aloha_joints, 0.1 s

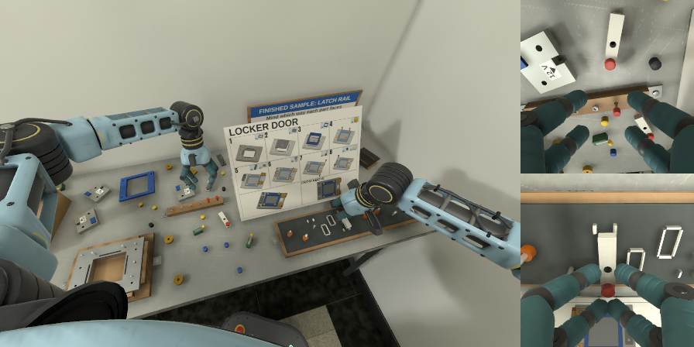R joints 62 47 -80 107 61 -72 -59, 486 -146 60, 22 12 -97, -49 87 0, 10, tips 18 -13 131, 19 14 131, -19 7 131, -19 -6 131. L joints 82 54 -98 82 -81 85 -45, 468 303 79, -26 -9 -96, 31 -95 1, 34, tips 18 25 131, 19 -25 131, -19 -25 131, -19 25 131. Torso joints 767. Base. Camera 128 20 612, 61 16 -77, 25 -97 0
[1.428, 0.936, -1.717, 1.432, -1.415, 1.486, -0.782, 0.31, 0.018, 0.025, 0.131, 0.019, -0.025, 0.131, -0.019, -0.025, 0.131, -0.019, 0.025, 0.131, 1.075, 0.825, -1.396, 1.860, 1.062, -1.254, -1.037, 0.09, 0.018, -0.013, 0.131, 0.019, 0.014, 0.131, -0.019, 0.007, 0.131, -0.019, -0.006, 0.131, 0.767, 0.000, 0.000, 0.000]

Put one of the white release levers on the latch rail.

[1.391, 0.808, -1.726, 1.221, -1.436, 1.468, -0.976, 0.31, 0.018, 0.025, 0.131, 0.019, -0.025, 0.131, -0.019, -0.025, 0.131, -0.019, 0.025, 0.131, 1.076, 0.827, -1.395, 1.865, 1.062, -1.255, -1.035, 0.00, 0.018, -0.009, 0.130, 0.019, 0.008, 0.129, -0.019, 0.004, 0.129, -0.019, -0.003, 0.130, 0.767, 0.000, 0.000, 0.000]
